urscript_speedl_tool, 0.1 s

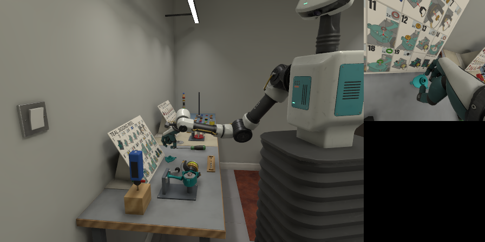R -82 410 1152, 1 100 0, -73 1 68, 17, tips 17 24 106, 17 69 108, 6 44 74, -10 40 66, -21 39 60. Base. Camera 1300, 0 21 98, 100 2 0

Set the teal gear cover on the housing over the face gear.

speedl(in_tool([0.002, 0.013, 0.010, 0.03, 0.00, 0.00]), a=5)
rq_move(210)
set_thumb([0.000, 0.000, 0.000])
set_index([0.000, 0.000, 0.000])
set_middle([0.000, 0.000, 0.000])
set_ring([0.000, 0.000, 0.000])
set_little([0.000, 0.000, 0.000])
set_base([0.000, 0.000, 0.00])
